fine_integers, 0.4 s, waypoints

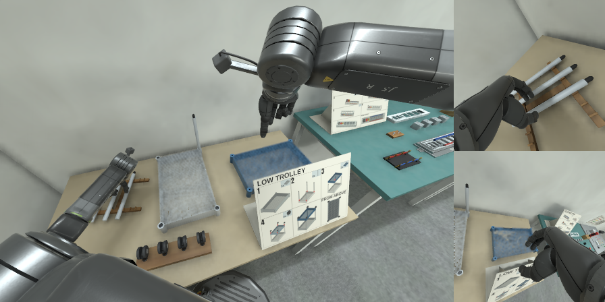R 432 48 468, 0 0 -100, 100 0 0, 44, tips 15 17 124, 24 77 125, 6 76 125, -10 40 66, -21 39 60. L 280 614 71, 0 0 -100, 43 -90 0, 31, tips 15 -23 124, 23 -70 125, 6 -70 125, -10 -40 66, -21 -39 60. Base. Head 19 45. Camera 72 30 724, 66 23 -71, 33 -94 0
43239,4778,46778,-22201,-22226,70,4407,1513,1724,12430,2362,7669,12542,594,7594,12532,-1014,4037,6601,-2096,3916,5957,28011,61400,7085,-30614,-6873,-26,3131,1506,-2337,12432,2325,-6971,12532,626,-6965,12547,-1006,-4045,6573,-2149,-3943,5960,0,0,0,3342,7811

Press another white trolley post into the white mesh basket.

43262,4807,46760,-22193,-22219,80,4407,1521,1726,12435,2358,7642,12504,593,7614,12537,-1023,4050,6640,-2083,3873,5944,28074,61445,2872,-30672,-6882,-24,2011,1530,-3134,12321,2324,-6524,12433,625,-6360,12430,-1006,-4045,6463,-2153,-3943,5849,23,-9,-3,3342,7811
